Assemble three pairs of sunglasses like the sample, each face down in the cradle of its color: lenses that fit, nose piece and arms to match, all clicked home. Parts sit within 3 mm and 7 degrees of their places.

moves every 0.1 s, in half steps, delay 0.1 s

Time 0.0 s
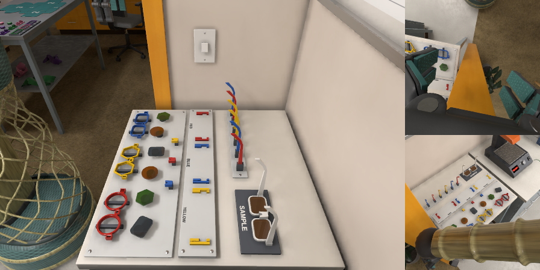C540 R425571483500600500511500599112e345450420

hold
B500500495
B500500481
B500500463
R499498494 B500500448
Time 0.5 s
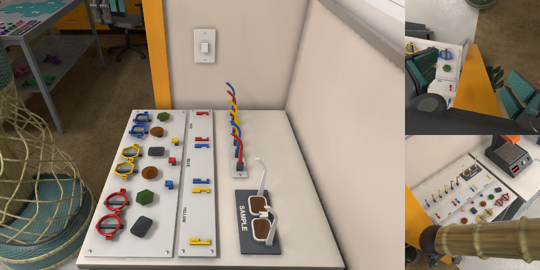C540 R425571477500600500515500599112e344450418

B500500439
B500500437
R498500501 B500500442
B500500453
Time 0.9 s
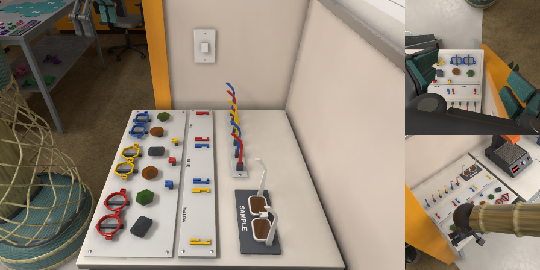C540 R421571448500600500532500595112e332450405

R501500502 B500500468
R502500504
R503500507 B507500499
B519500504
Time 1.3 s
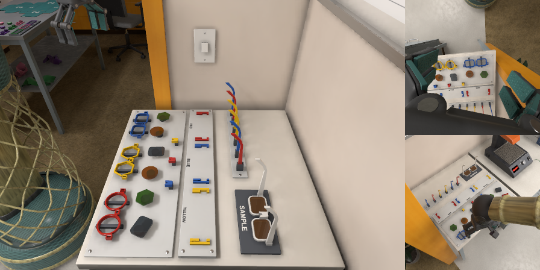C540 R418571436500600500540500592112e324450399

B532500506
R508506494 B543500508
B551501510
B556501511
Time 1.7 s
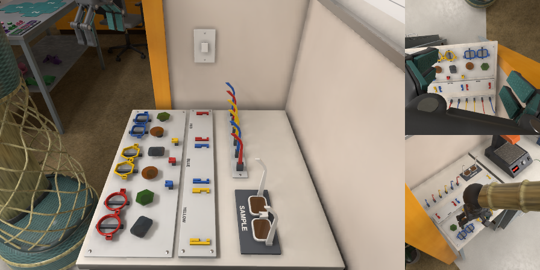C540 R434571433500600500538500593112e337450395

B558501509
B555500508
B550500508
B541500508
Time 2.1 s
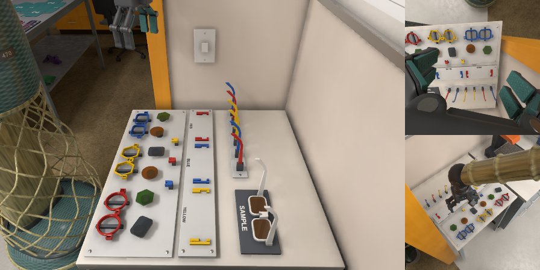C540 R458572429500600500535500594112e362450388

B530500506
B516500503
hold
hold
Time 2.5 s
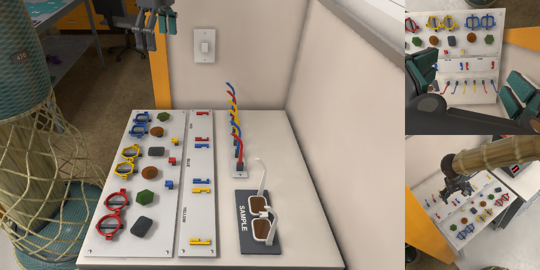C540 R469572428499600500534500594112e376450385

hold
hold
hold
hold
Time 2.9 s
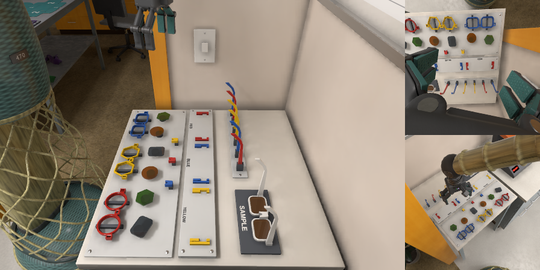C540 R468571428500600500534500594112e376450385

hold
hold
hold
hold
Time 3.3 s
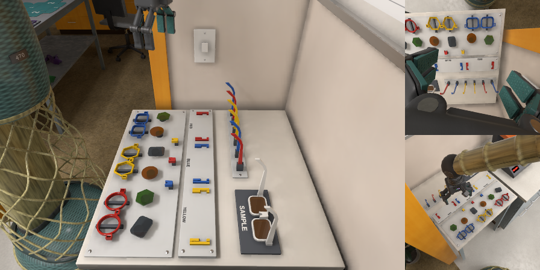C540 R468571428500600500534500594112e376450385

E500508
E500527
E501549
E501557
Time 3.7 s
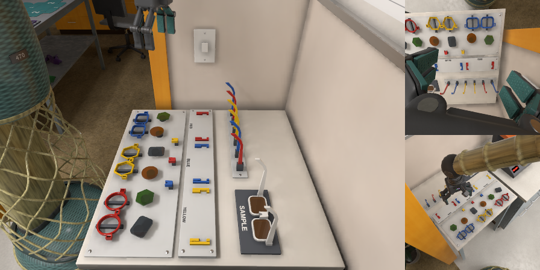C540 R468571428500600500534500594112e376450385

E501545
hold
hold
hold
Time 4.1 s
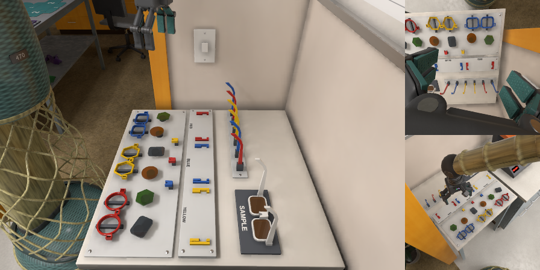C540 R468571428500600500534500594112e376450385

hold
hold
hold
R494510502500490500500
R491522504500480500495
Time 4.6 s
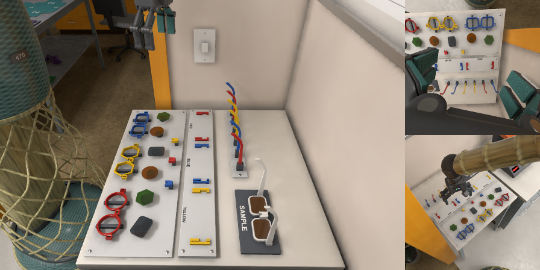C540 R468571428500600500533500594112e376450385

R487532505500472500500
R485540506500466500492
R484542509500464500500
R482542509500464500497
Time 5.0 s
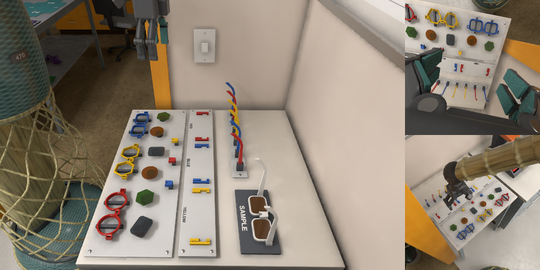C540 R465579429500600500511500599103e379452382

R481542508500464500500
R483540507500464500497e522520474
R481542508500464500500
R483542507500464500497
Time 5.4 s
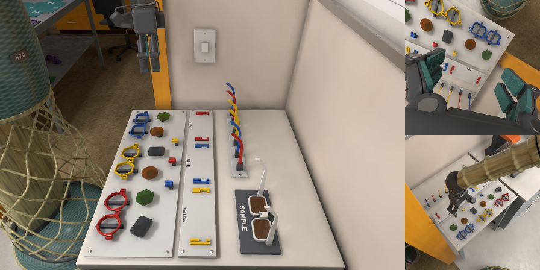C540 R461588431500600500483500599097e384456377

R481542508500464500500
R482540509502464499497
R484540509500464500500
R483542507500462500497
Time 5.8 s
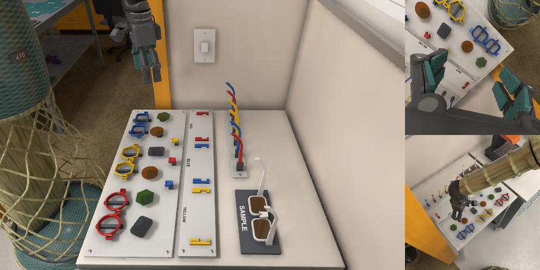C540 R458597432500600500457500590090e388460374

R483542507500462500500
R482542508500464500497e525528483
R481542508500464500500
R483542507500464500496
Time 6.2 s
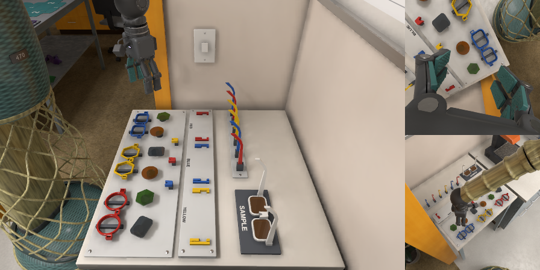C540 R454607434500600500433500574084e394466371

R483540507500464500500
R481542508500464500497
R482542509502464499500
R483542507502464499497
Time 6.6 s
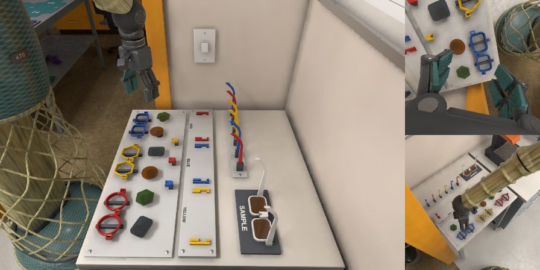C540 R450616435500600500415500553076e399471370

R483540507500464500500e526528494
R481542508500464500497e526530496
R484542509500464500500e524528501
R483542507500464500497e525528503
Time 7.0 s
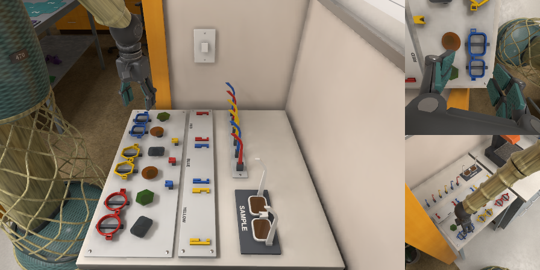C540 R446625437500600500404500528070e405477369

R483540507500464500500e524528501
R485540506500466500500e523528504
R489538505500478500500e519522509
R494532502e516516513
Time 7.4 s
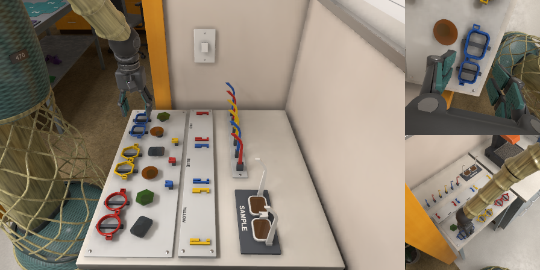C540 R443635438500600500400500502067e410483369

R498516501e510508509
R500504500e503502503
R500500500
hold
R500502500500500500494
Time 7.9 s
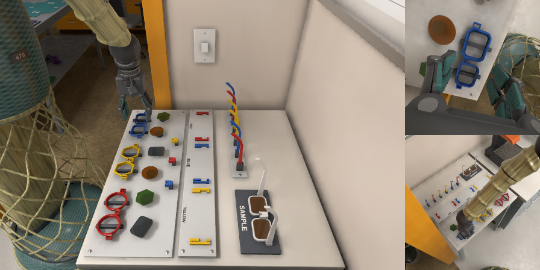C540 R443638438500600500400500501067e412486371

R504518498
R505532496500502500493
R505536496
R504528498
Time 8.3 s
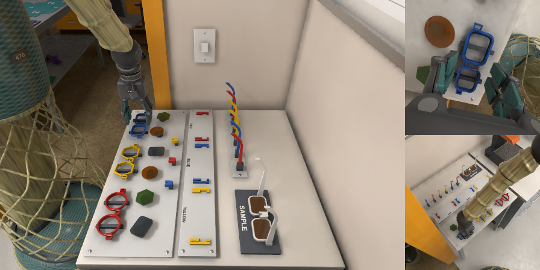C540 R444642437500600500400500502060e414488373

R500514500
hold
hold
R500500500
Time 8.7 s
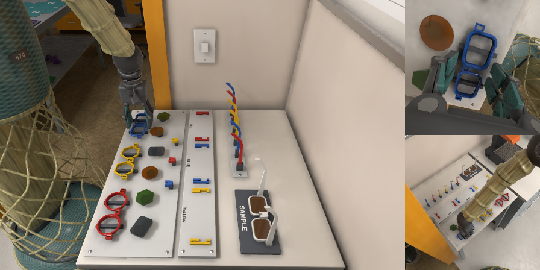C540 R444645437500600500400500502060e416489374

R500500500500500500482
hold
hold
hold
hold
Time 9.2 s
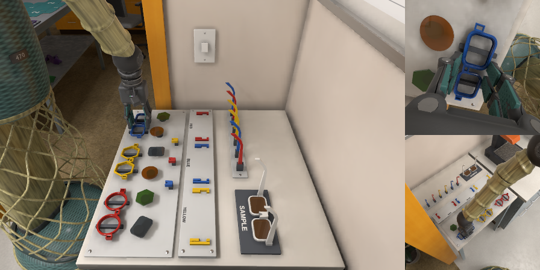C540 R444645437500600500400500502046e416489374

R500500500500500500494
hold
hold
R504480498e491494482
R511462491e480488467
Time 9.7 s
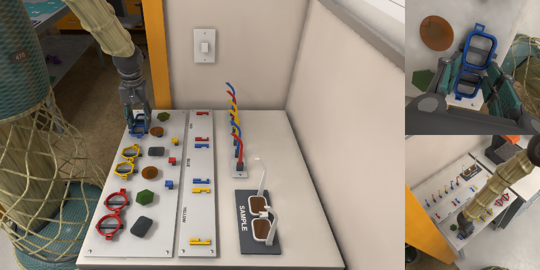C540 R444645437500600500400500502046e416489374

R535460468e479494448
R559468450e483510433
R576482437e490524428
R582496432e496532437
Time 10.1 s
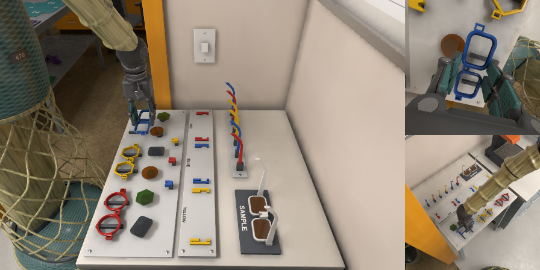C540 R451637431500600500400500502046e412489364

R584500431499500498500e499536444
R584500431e500536452
R583500429e500536459
R583500429e502536462
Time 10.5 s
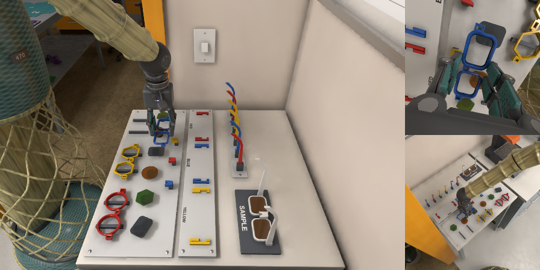C540 R469637416499600500400499501046e411497350

R583500429e503538466
R582500432e506538472
R576500438e507536480
R563504448e507532486
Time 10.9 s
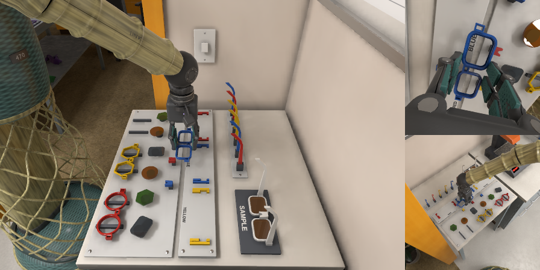C540 R487637400499600500400499501046e412506342

R540514466
R520522485
R507516497
hold
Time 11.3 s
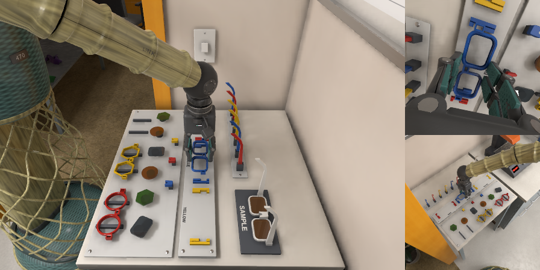C540 R497640392500600500400500501046e414513340

hold
hold
R498510501
R498518501
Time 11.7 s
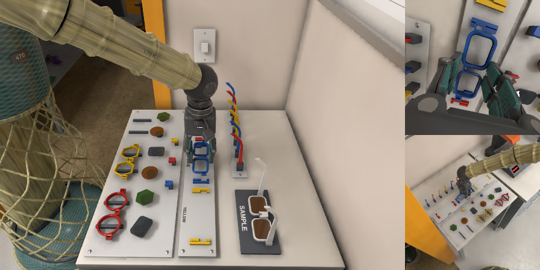C540 R497641392500600500400500501046e414513341

R498520501
R500514500
R500512500
R500512500
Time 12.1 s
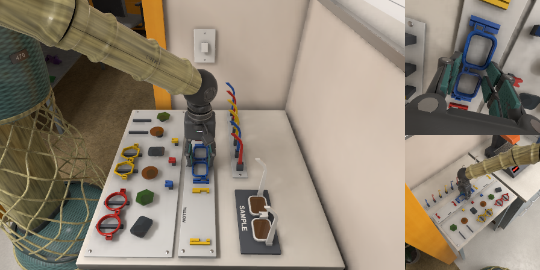C540 R497644392500600500400500501046e416515341

hold
hold
hold
hold
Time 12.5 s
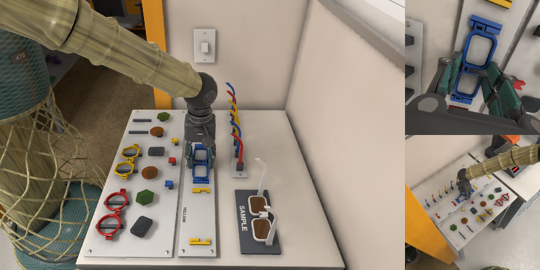C540 R497646392500600500400500502046e416516341

R500500500500500500512
hold
hold
hold
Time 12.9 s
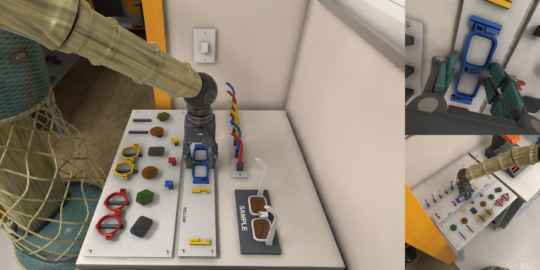C540 R497646392500600500400500502058e416516341

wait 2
R494482502
R486464502500500500503
R460456501e468460481
R429462501500502500500e459450474
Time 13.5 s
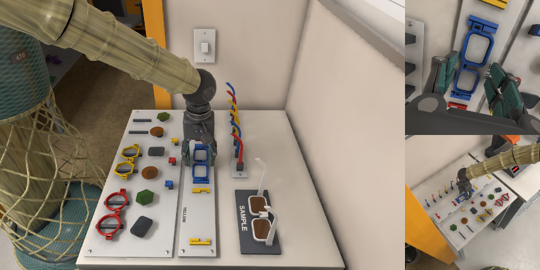C540 R496642392500600500400500502061e414513341

R408476501e455446475
R397490501500502500506e457450479
R395498502e458456483
R395498502501502502500e460456486
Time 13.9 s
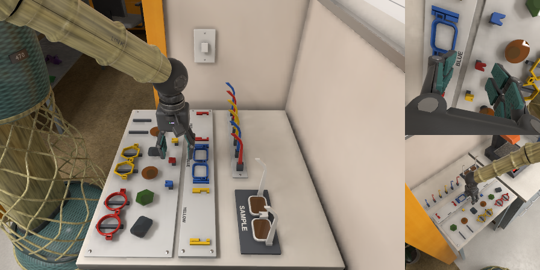C540 R477637392501600500400501503068e405501336

R393498503501504502503e461458490
R395498502499502503505e465462493
R406500502499502503500
R424502503
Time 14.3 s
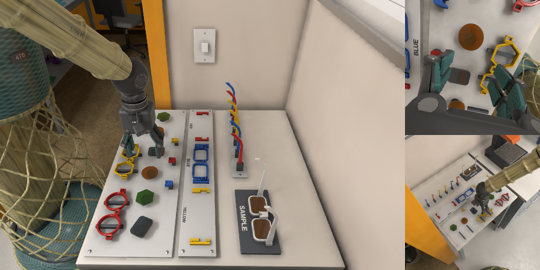C540 R454637392501600500400501505073e397492334

R451512503
R477522501501500502500
R493518499
hold
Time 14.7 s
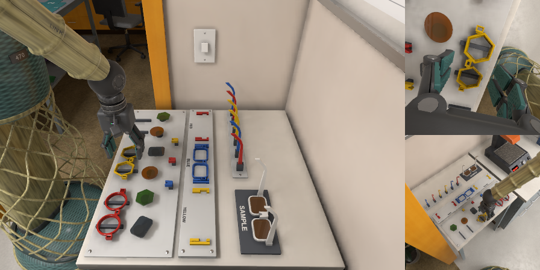C540 R443639393501600500400501505072e394488335

hold
R499498503
hold
hold
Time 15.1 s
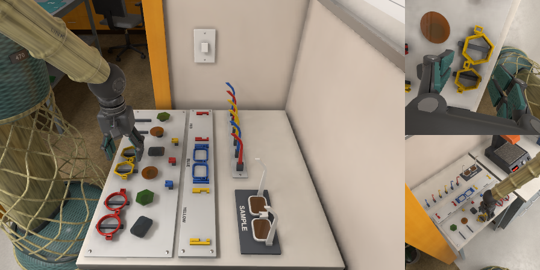C540 R442640393500600500400500505072e395489335

R500512500500500500493
R499524503
R499528503
R499522503e514514503
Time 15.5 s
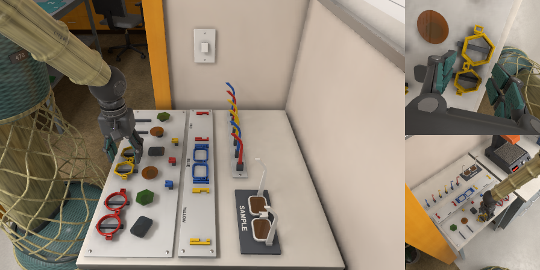C540 R442643393500600500400500505065e397490336

R498512501
R500502500
hold
hold
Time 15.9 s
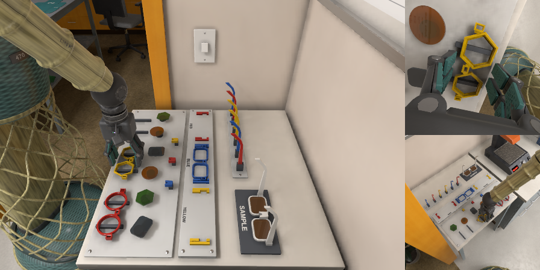C540 R442646393500600500400500505065e399492336

R500500500500500500482
hold
hold
hold
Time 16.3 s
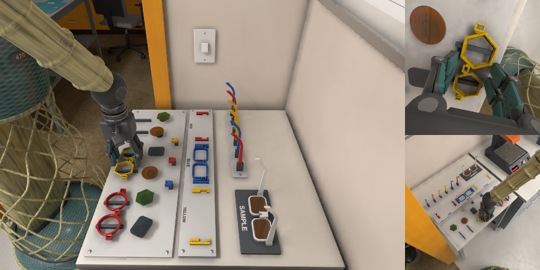C540 R442646393500600500400500505052e399492336

hold
R501500502500500500494
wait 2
R503480497
R511460489
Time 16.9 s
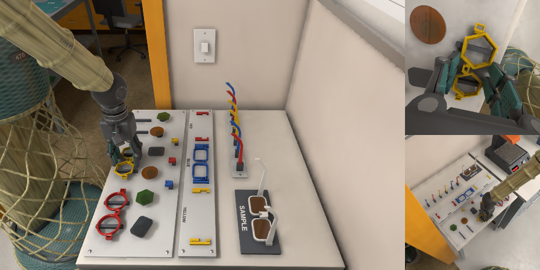C540 R442645393500600500400500505052e399492336

R535456470
R560468452e475516456
R577484436500498500500e485532452
R583498429e495540461
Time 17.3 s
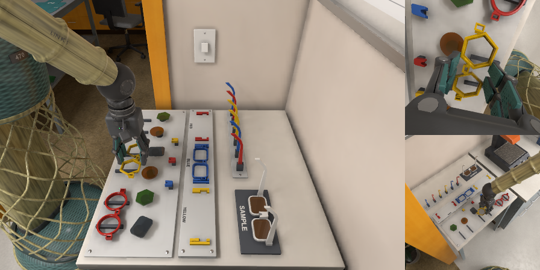C540 R452637385500600500400500505052e393491330

R586500430499498498500e502540469
R584500431e507540475
R585500428497498499500e509540481
R585502428e513542484
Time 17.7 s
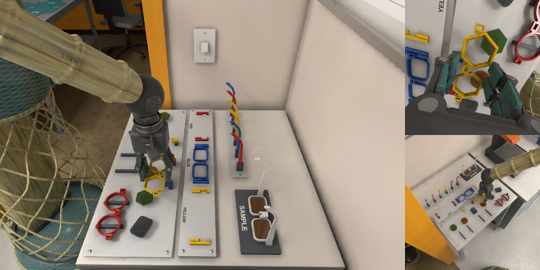C540 R470637369500600500400500504052e393500322

R586500430499498498500e516542487
R582500432499498498500e519542492
R576502437499498498500e520542496
R567504447499498498500e522538500
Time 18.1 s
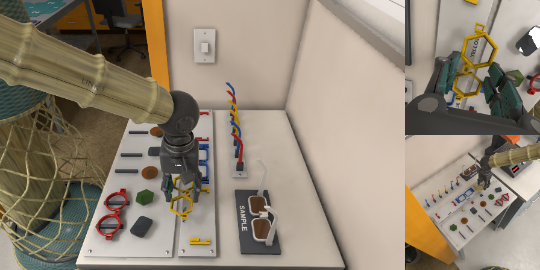C540 R488637354499600501400499502052e396510319

R544514465e519528503
R520522485e514522503
R506516498
hold
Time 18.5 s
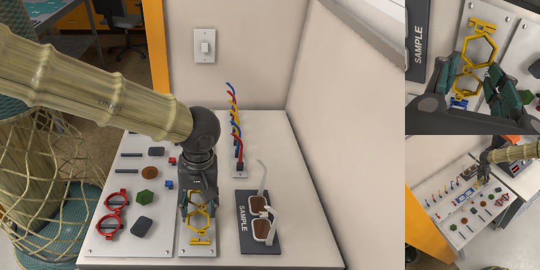C540 R496641347500600501400500501052e400517319

hold
hold
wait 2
R502498504
hold
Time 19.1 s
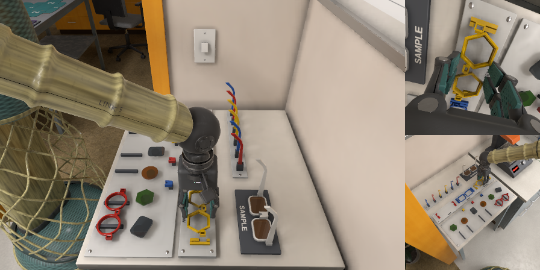C540 R496641347500600500400500501052e400518319

hold
hold
R498510501
R497520499
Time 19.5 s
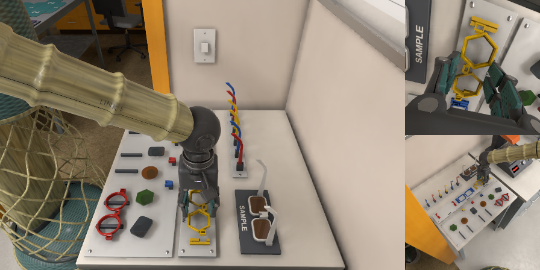C540 R497641347500600500400500501052e400518319

R500522500
R500516500
R500514500
R500512500
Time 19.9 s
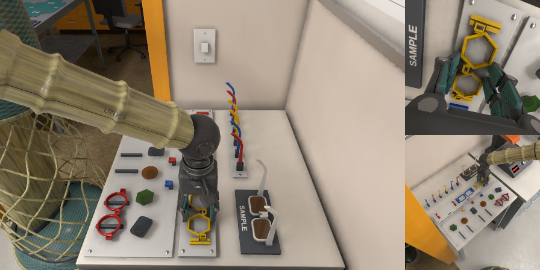C540 R497645347500600500400500501052e401520319

hold
hold
R498500501500498500512
hold
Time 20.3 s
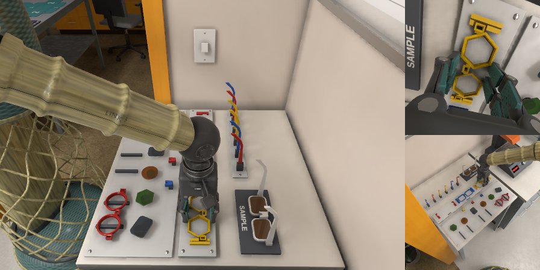C540 R497646347500600500400500501052e402521319

hold
hold
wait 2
R496482502
R487464501
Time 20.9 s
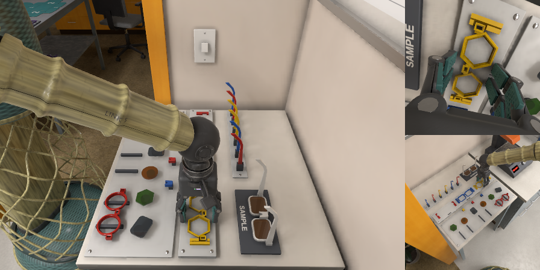C540 R496646347500600500400500501065e402521319

R461454501e465462482
R432458502500502500503e447454472
R409474500e439454467
R399490501e437458468
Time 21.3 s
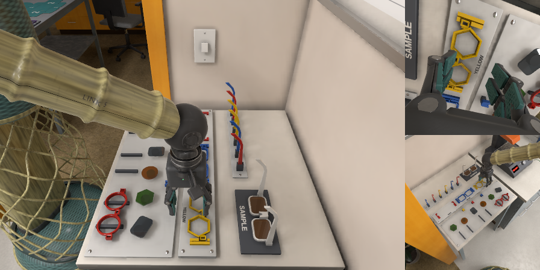C540 R488638347500600500400500501068e394513316

R395498502e438464469
R395498502501500502503e437466472
R395498502e437470474
R397498501e438472476
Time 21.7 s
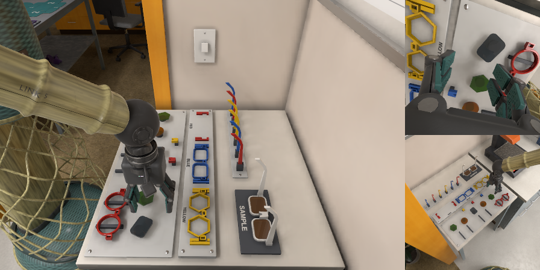C540 R466637347501600500400501502071e380504309

R406500502e446478479
R423504501e456484481
R451514501e478496489
R477522501e501506497
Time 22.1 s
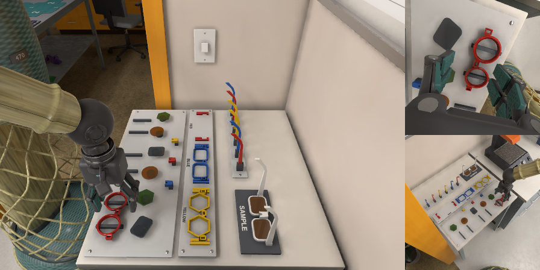C540 R446637348501600501400501502071e368499304

R494516500e506508500
R500506500e504504498
Re502502499
hold
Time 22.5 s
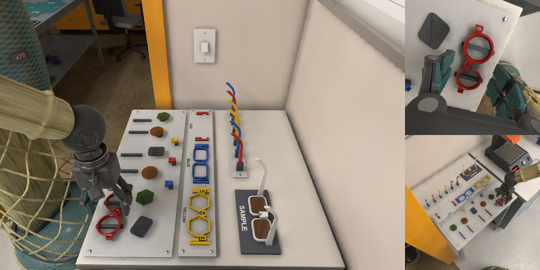C540 R443640348500600501400500502071e368499304

R501502502500500500495
R501512502
R498522501
R498524501
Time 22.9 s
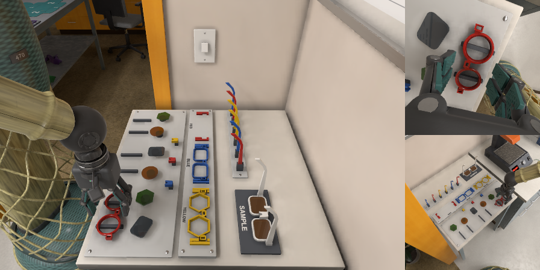C540 R443641348500600501400500502065e369500304

R501520502
R501512502
hold
hold
